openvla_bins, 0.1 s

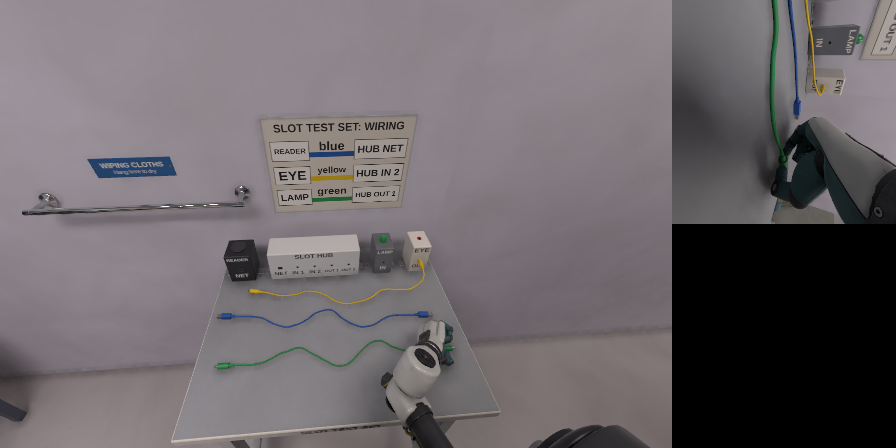R 293 327 719, 76 46 45, -8 -63 77, 8, tips 17 28 106, 18 59 109, 7 44 74, -10 40 66, -21 39 59. Base. Camera 706, 0 -78 -62

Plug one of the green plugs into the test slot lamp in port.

128 128 128 128 128 128 15 128 128 128 128 128 128 128 128 128 128 128 128 128 128 128 128 128 128
